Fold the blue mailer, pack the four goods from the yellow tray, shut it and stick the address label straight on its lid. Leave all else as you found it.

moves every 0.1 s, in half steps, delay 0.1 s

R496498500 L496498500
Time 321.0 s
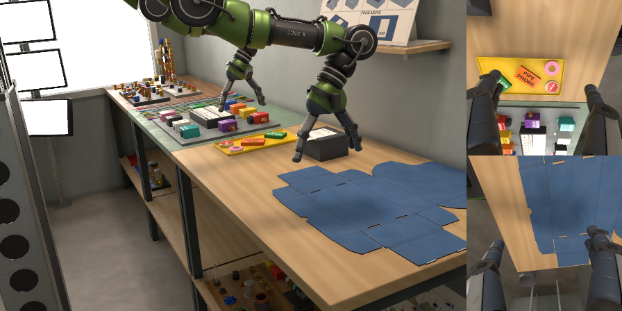C519 R540582480500600500595500533126t500425646i512574647m488574647e475497476 L498582615500600500405500468126t500575645i512426647m488426647e437496594

B501497500
B503488499
B507476499
L501496493 B511464499
B514454498
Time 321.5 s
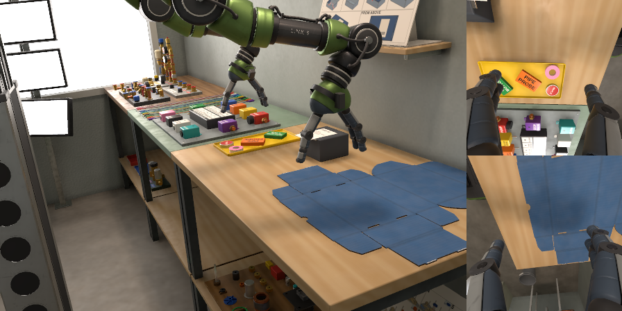C519 R543581475500600499595500532126t500425646i512574647m488574647e478497472 L501582611500600499405500468126t500575645i512426647m488426647e440496590

B516446497
B517441497
B518439498
B518439498
B517441498
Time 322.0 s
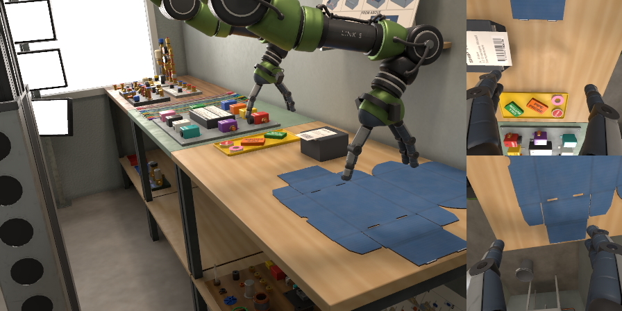C519 R562582447500600500595500532126t500425646i512574647m488574647e495497447 L521582583500600500405500469126t500575645i512426647m488426647e458495566

B515446497
B513454498
B511463498
R493494505 B508473499
B505485499
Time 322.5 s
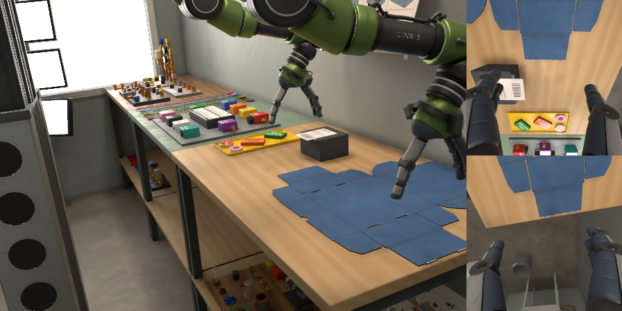C519 R576582424500600500595500531126t500425646i512574647m488574647e510497424 L536582560500600500405500469126t500575645i512426647m488426647e474496543

hold
hold
hold
hold
hold
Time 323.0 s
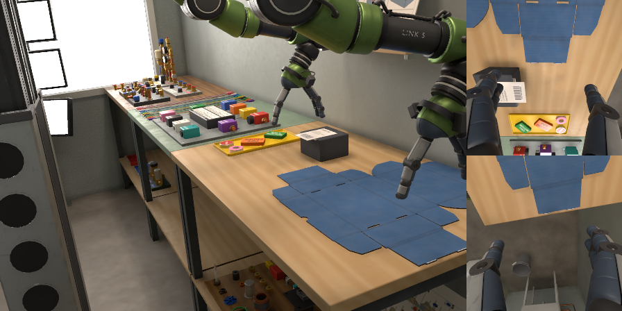C519 R576581424500600500595500531126t500425646i512574647m488574647e512497421 L537582560500600500405500469126t500575645i512426647m488426647e476496540

hold
hold
hold
hold
hold
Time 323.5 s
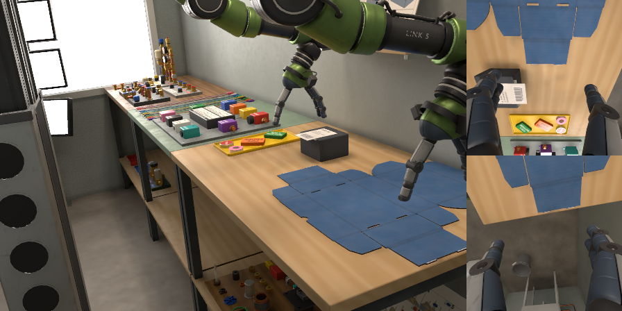C519 R577582423500600500595500531126t500425646i512574647m488574647e512497420 L538582559500600500405500469126t500575645i512426647m488426647e476496539

hold
hold
hold
hold
hold
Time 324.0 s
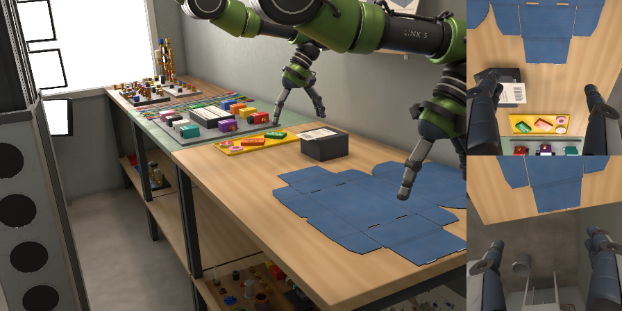C519 R577582423500600500595500531126t500425646i512574647m488574647e512497420 L537582559500600500405500469126t500575645i512426647m488426647e476496539

hold
hold
hold
hold
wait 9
R492504527501498493500t500508500i500492500m500492500 L516498496507488491500
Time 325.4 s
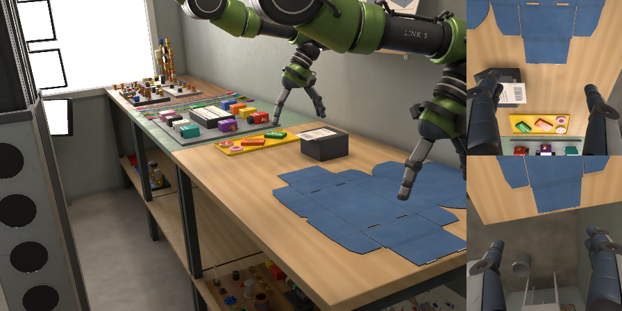C519 R577582423500600500595500531126t500425646i512574647m488574647e512497420 L537582559500600500405500469126t500575645i512426647m488426647e476496539

R485510558502494484500t500512500i500488500m500488500 L537496491514472481500
R470516605504490472500t500511500i500489500m500489500 L564492482523448467500
R455514637506486463500t500510499i500490499m500490499 L583486475526428459500
R433506659510484457500t500511500i500489500m500489500 L589478464524414453500
R415494662514484455500t500511500i500489500m500489500 L589468453515404453500
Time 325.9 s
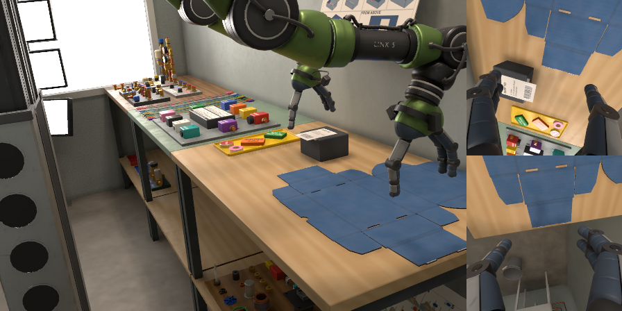C519 R574584439514599502592486536102t500440646i512559647m488559647e502505425 L548581557514598514418520446126t500575645i512426647m488426647e474499537

R396480653517484456500t500512500i500488500m500488500 L578460442503400455500
R383466641520484459500t500511498i500489497m500489497 L567454431493396457500
R371452624523484462500t500511494i500489493m500489493 L555450419480396461500
R369442608527484465500t500512488i500488487m500488487 L544446406469398465500
R387446579524488473500t500513486i500488487m500488487 L535442395457402470500
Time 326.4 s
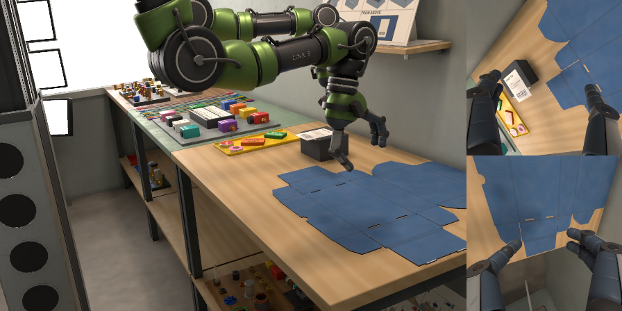C519 R554579468540590516580457542066t500457642i512541642m488541642e472519426 L563573545526592529478535409126t500575645i512426647m488426647e468505530

R414454555518490482500t500506497i500499500m500499500 L526440390452408477500
R446468531513494488500t500507498i500496499m500496499 L517448404454426482500
R466480518t500502498i500499499m500499499 L511460426463446489500
Rt500505496i500494496m500494496 L506474452474466494500
R491496504502498499500t500510495i500492496m500492496 L501484471483480496500
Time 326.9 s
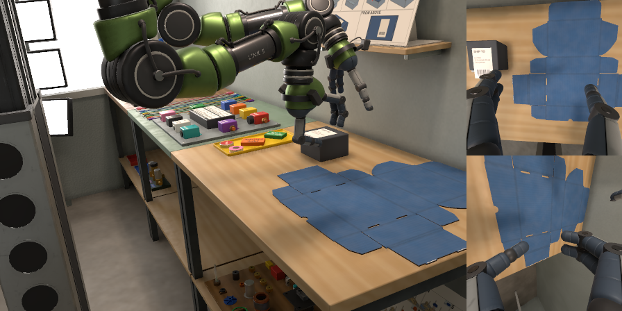C519 R540572478549583527572444541045t500469632i512531634m488531634e455522420 L568563526526595516533506406126t500575645i512426647m488426647e461510524

Rt500498498i500500497m500500497 L498490484490490497500
Rt500497499i500501498m500501498
hold
hold
hold
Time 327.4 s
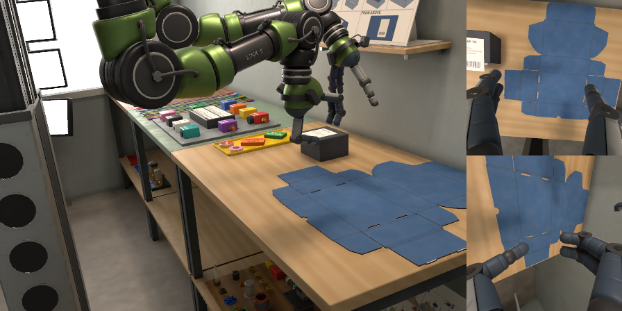C519 R540571478549583527572444541044t500469630i512530631m488530631e455523420 L568562524526596513538502407126t500575645i512426647m488426647e460510524

hold
hold
R498498501
R497496499
hold
hold
L497498499
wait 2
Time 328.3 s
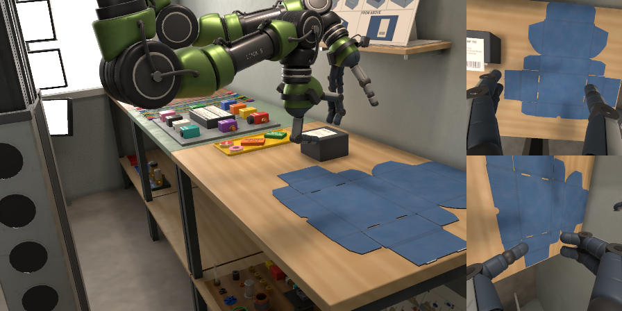C519 R540571478549583527572444541044t500469630i512530631m488530631e455523420 L568562524526596513538502407126t500575645i512426647m488426647e460510524

R498504501 L497502499
R498514501e503514501 L497512499e503514501
R498530501e503532501 L497530499e503530501
R497548499e503548501 L497550499e503546501
R497564499e500556500 L497564499e503554501
R497568499e500558500 L498566501e503556501
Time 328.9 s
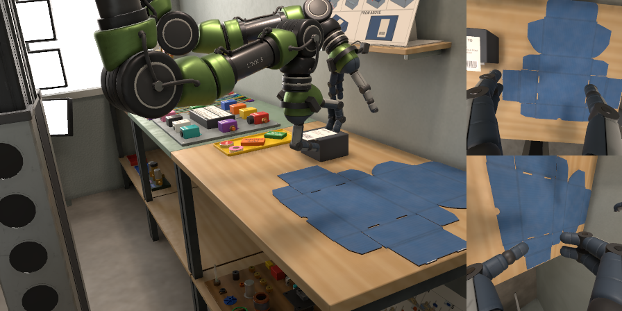C519 R540576478549583527572444541044t500469630i512530631m488530631e455526420 L568567524526596513538502407126t500575645i512426647m488426647e460514524

R497564499e501558502 L498562501e503556501
R498558501e503558501 L498558501e503556501
R497556499e503558501 L497554499e503556501
R498554501e503558501 L497554499e503556501
R497554499e503558501 L497554499e503556501
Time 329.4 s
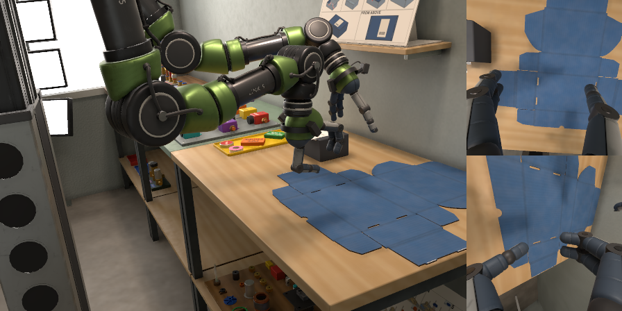C519 R540589478549583527572444541044t500469630i512530631m488530631e455537419 L568579524526596513538502407126t500575645i512426647m488426647e460525524

R497546499e503558501 L497546499e503556501
R497532499e503546503 L497532499e503546501
hold
hold
hold
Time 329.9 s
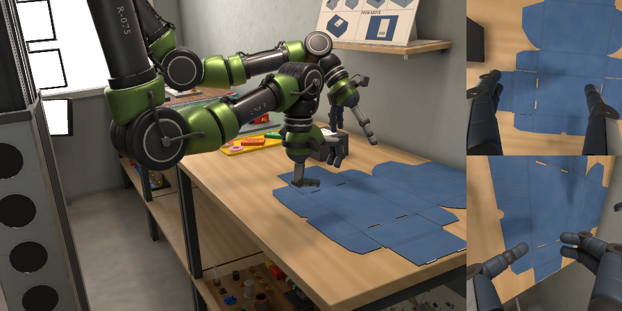C519 R540596478549583527572444541044t500469630i512530631m488530631e455547419 L568587524526596513538502407126t500575645i512426647m488426647e460535524

hold
R487500490t500498499i500502499m500502499 L495522493
R472500479 L494548485
R450500462 L489586474
R436500450t500499500i500501500m500501500 L486612465
R436500450 L483630459
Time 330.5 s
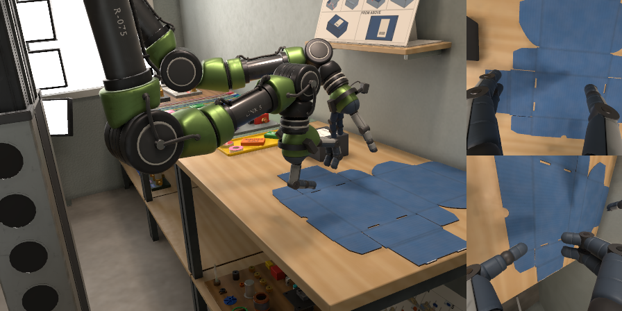C519 R535596475549583527572444541048t500467629i512532630m488532630e449548415 L567595521526596513538502407126t500575645i512426647m488426647e459536523

R449500460 L483634459500498500500
R465500473 L485620467
R479500485 L489598479
R488500492 L494570490
L496548495
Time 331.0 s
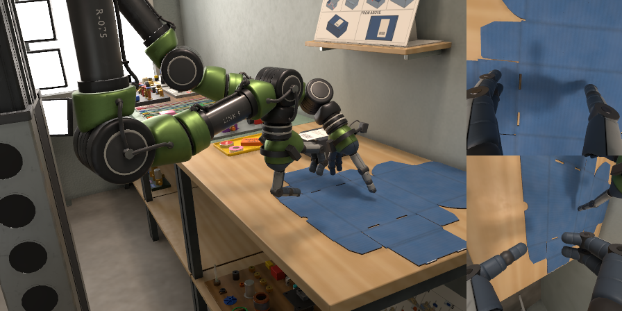C519 R527596468549583528572444541048t500467629i512532630m488532630e442548411 L565617515526596513538502408126t500575645i512426647m488426647e462535521

L497526497
hold
Lm500504501
Lm500504502
R503500501 Lm500505502
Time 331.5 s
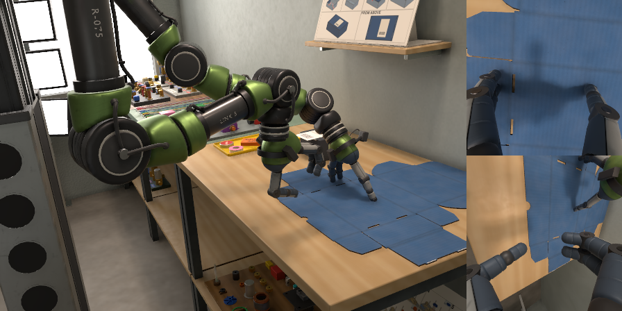C519 R526596468549583528572444541048t500467629i512532630m488532630e442548410 L565621514527595513539502408126t500575645i512426647m488423645e464533521

Lm500506503
hold
Lm500507503
Lm500508503
R503500501
Lm500509504
hold
Lm500510504
hold
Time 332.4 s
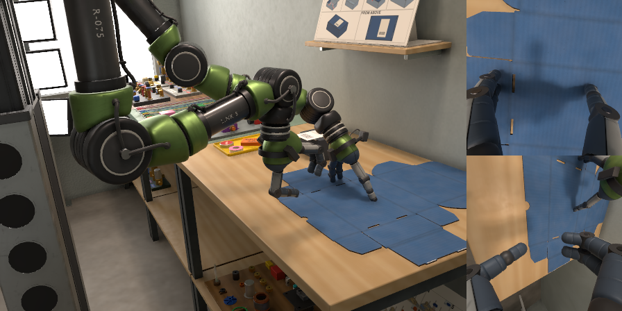C519 R527596468549583527572444541048t500467629i512532630m488532630e442548410 L565621514526596513539502408126t500576645i512426647m488423646e465533521

Lm500511504
hold
R493504499500502500500 L487518499m500512504
R477510496501504497500 L473518498t500499501
R454520493503506497500 L455518495m500513504
R426530489504508494500 L429518490t500498501
R405538485503510492500 L409518488m500512504
R394542483505510491500 L396518489t500496501
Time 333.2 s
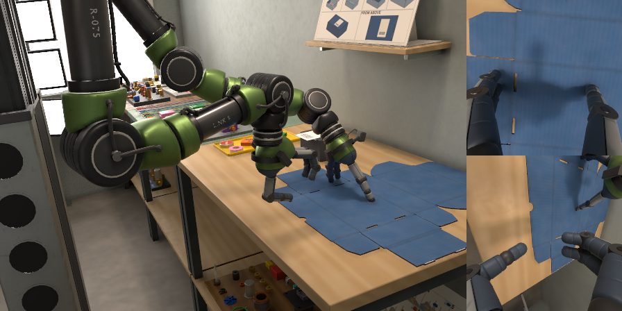C519 R522599467551582527572443538048t500467629i512532630m488532630e437547406 L562621514527595514538503408126t500577645i512426647m488426646e459536520

R393544481505512491500 L394518489
R394544483505512491500 L396518489t500496502
R405540485503510492500 L399518490t500496502
R424532488504508494500 L399518490m500509504
R446522490 L396516489t500495502
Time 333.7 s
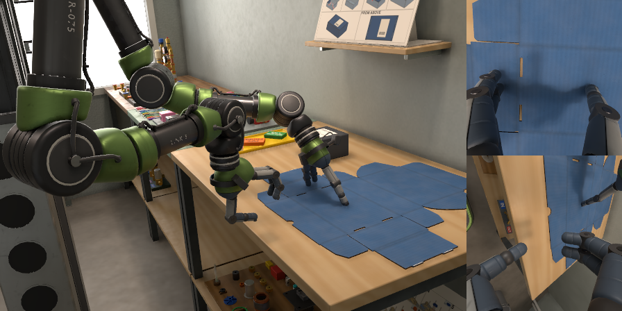C519 R501607464558578525571437531048t500467629i512532630m488532630e427543390 L545620512527595515538503408126t500576645i512426647m488428647e440544519

R465514493 L396516489
R479510496500502500500 L406516491m500509503
R489504500 L423516492
L442516496m500508502
R498500501500500500500 L460518497
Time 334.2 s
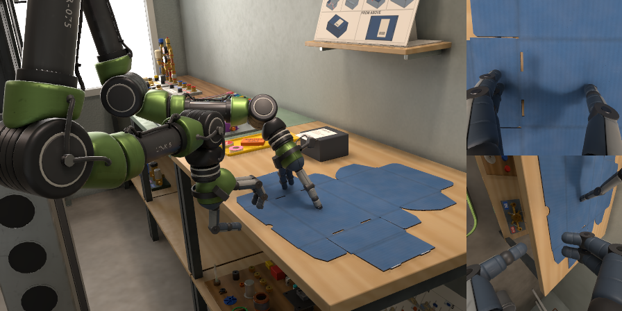C519 R494610462560577524571436529048t500467629i512532630m488532630e427541383 L529620510527595514538503408126t500575646i512426647m488427648e423548519

L471518499m500507502
hold
hold
Lm500507502
hold
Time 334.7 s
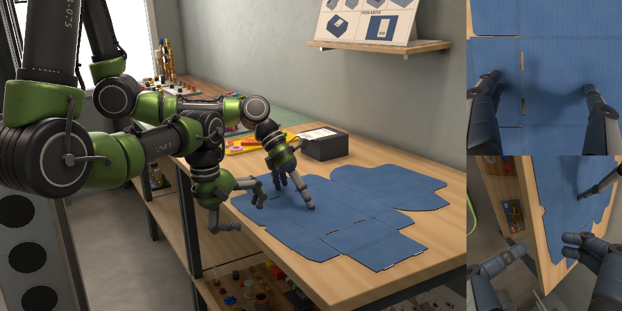C519 R494610462560577524571436529048t500467629i512532630m488532630e427541383 L525620510527595514538503408126t500575646i512426647m488427647e419548519

Lm500506502
hold
Lm500506503
hold
R498500501
Lt500497501
R497500503 Lm500505502
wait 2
R498500501 L486516502
hold
R499500503500498500500 Lt500498501
R502502516498490501500 L486508502m500505501
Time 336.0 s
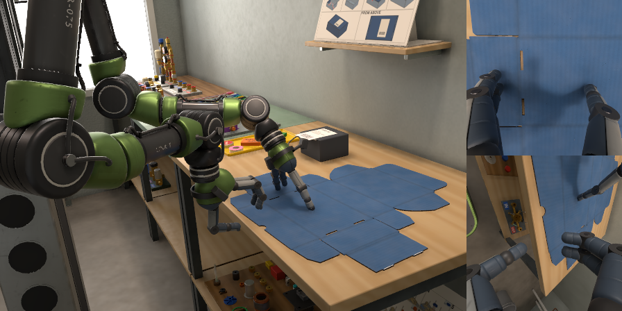C519 R494611463560577524571436529048t500467629i512532630m488532630e427541383 L525620509527595514538503408126t500575646i512426647m488427647e419548519

R507506532497478503500 L490498502m500504501
R513512557496462506500 L503486503498496501500
R518516577494450507500 L526478505497492499500
R520520591493440509500 L552478507499488498500
R521520593493438509500 L568486509499486498500t500501500m500498499
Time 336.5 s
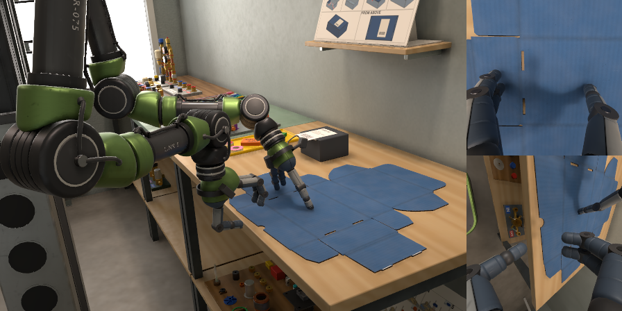C519 R495612470553578532567438541048t500467629i512532630m488532630e430543389 L525619510526596514539503408126t500573646i512426647m488429648e419548519

R517516579493446509500 L559506508500488500500t500502499m500496499
R513512559494460507500 L541520505500492500500
R508508540495474504500 L520528502
R504504524499484503500 L506524500
L500516500
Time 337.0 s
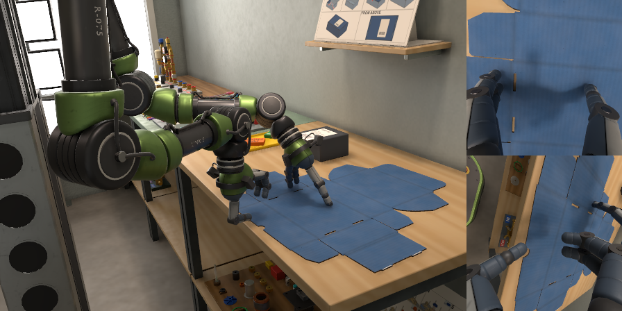C519 R499616484536583543553444564048t500467629i512532630m488532630e438547402 L536620511525596515546502411126t500575645i512426647m488426647e429547519

R498500505500496500500
R501502502500498500500 L496516502m500503501
hold
Lm500504501
hold
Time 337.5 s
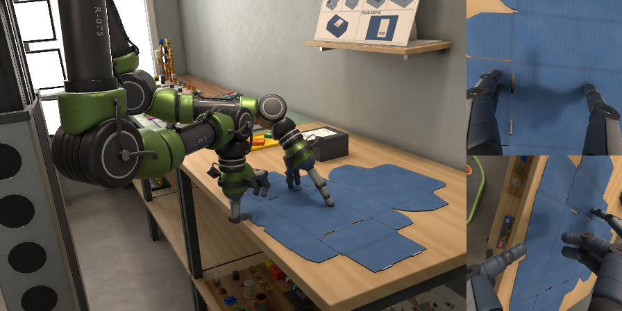C519 R499616486534583545550444566048t500467629i512532630m488532630e439547403 L536621511526595515546502411126t500575645i512426647m488424646e430547519

Lm500505502
hold
Lm500506502
hold
Lm500507503
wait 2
R501510502 Lm500508504
R501518502 L496518500t500500501
R502526504 L494520500
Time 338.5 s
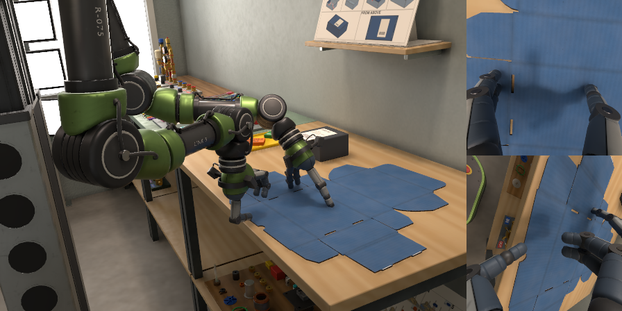C519 R499616486534583545550444566048t500467629i512532630m488532630e439547403 L536621511525595516546502411126t500575645i512426647m488424646e430547519

R503524503 L491522499m500509503
R509520507 L491524499
R516512508 L489526500
R522506511 Lm500510503
R522502511 Lm500510504
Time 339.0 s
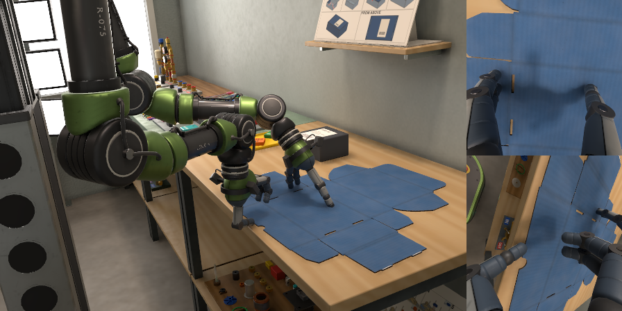C519 R500620487534583545550444566048t500467629i512532630m488532630e441548405 L536620511526595516546502411126t500576646i512426647m488424646e430547519

R521502509 Lt500499499m500510504
R518502508 Lm500510504
R516502508t500503501
R514498507 Lm500511504
R514494507t500504501 Lt500498501
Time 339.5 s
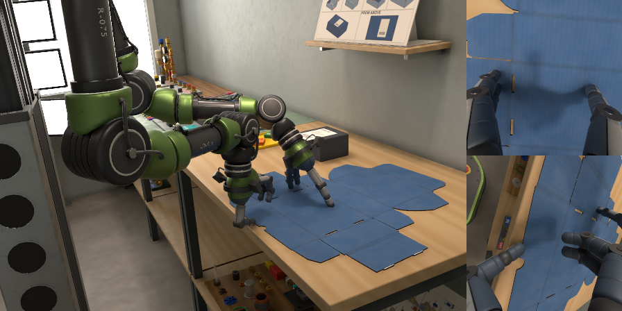C519 R501620487533584544551445566051t500464629i512532630m488532630e442548407 L536621511526595517546503411126t500576644i512426647m488425646e430547519

R514488507t500505501
R514484507t500507500 Lt500497502m500512504
R514478507t500509500 L488524498
R514474507t500511499 Lt500496502
R515470509t500512498
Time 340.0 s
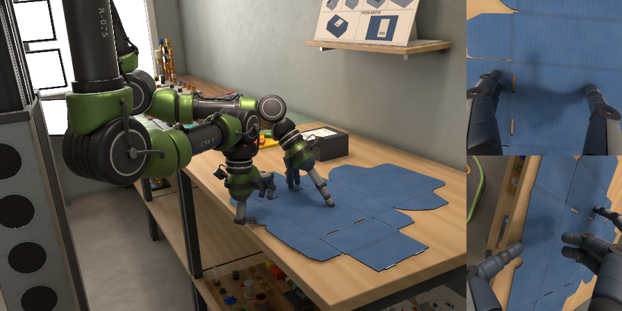C519 R502618488533584544551445566054t500461631i512532630m488532630e442548407 L536621511526595517546503411126t500577645i512426647m488425646e430547519

R518470512t500513497 Lm500513504
R521468515t500514497 Lt500495502
R524470516t500514496
R525470518t500515496 Lm500514505
R525474518t500516496 Lt500495502m500515505
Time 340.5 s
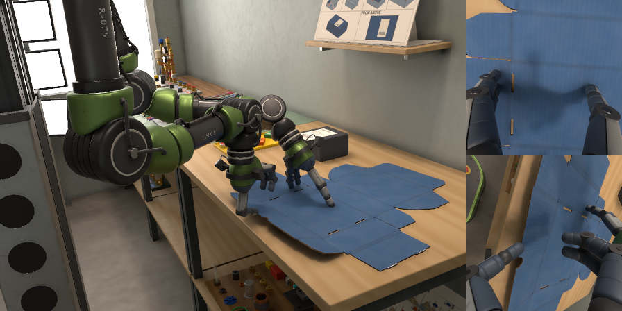C519 R503612488533584543551446566052t500463630i512532630m488532630e442548408 L536621511526595516546502411126t500576645i512426647m488424646e430547519

R522478517t500515496
R512484513t500514496
R498490505t500512497 Lm500516505
R481504497 Lt500495503m500516506
R463522483t500494502 Lt500494503m500517506
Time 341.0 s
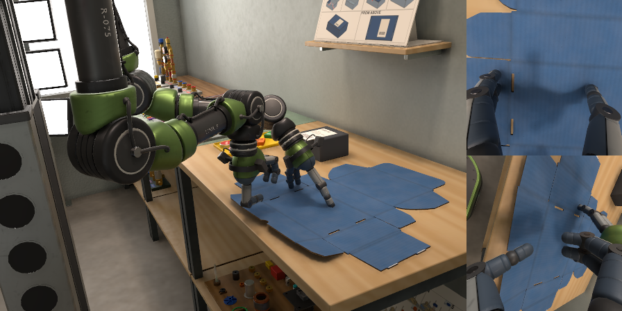C519 R504609489534583544550444566037t500478626i512532630m488532630e442548408 L536621511526595516546503411126t500576645i512426647m488424646e430547519

R461542479t500490503
R466558481t500490503
R481558490 Lm500517505
R494548496t500497501 Lt500493502
R506532504 Lm500518505
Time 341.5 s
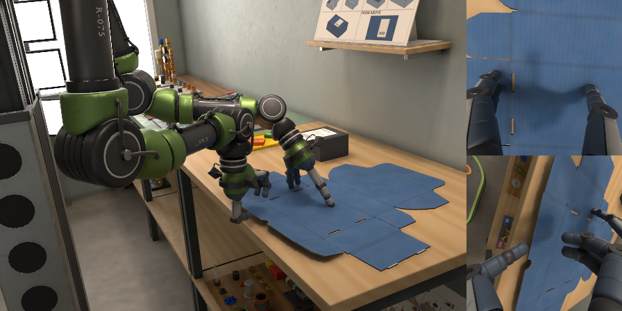C519 R499617486534583545550444566047t500468629i512532630m488532630e440547404 L536621511526595516546502411126t500576645i512426647m488424646e430547519

R515518509 Lm500518506
R519506510 Lm500519506
R516500508 Lt500492503
R514492507505500496500
R510484504510500492500 Lm500520506
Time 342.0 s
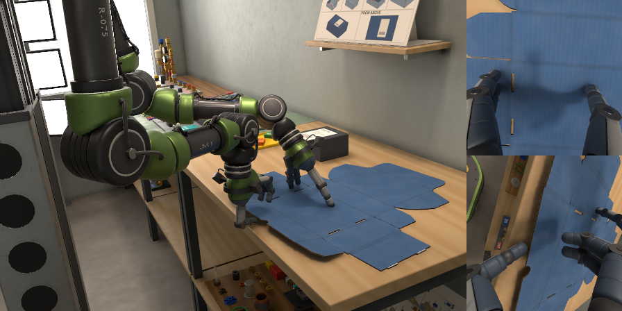C519 R502620488534582545550443566048t500467630i512532630m488532630e441548406 L536621511526595516546503411126t500576645i512426647m488424646e430547519

R508474503514500488500 Lt500492504
R508468503518500486500
R508468503517500489500 Lt500491504m500521506
R508474503513500490500
R507482501t500502499
